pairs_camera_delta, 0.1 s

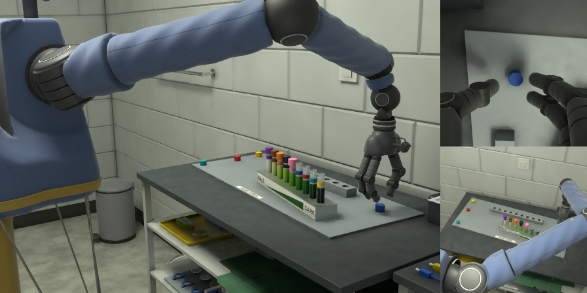R 449 126 1459, 3 97 22, -89 13 -44, 41, tips 0 -33 177, 15 31 178, -15 31 178. Camera 523, -3 -97 -22

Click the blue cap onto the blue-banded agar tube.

position x=+2 y=+15 z=+2 grip=-10 thumb thumb_x=+0 thumb_y=+5 thumb_z=+0 index index_x=+0 index_y=-5 index_z=+0 middle middle_x=+0 middle_y=-4 middle_z=+0
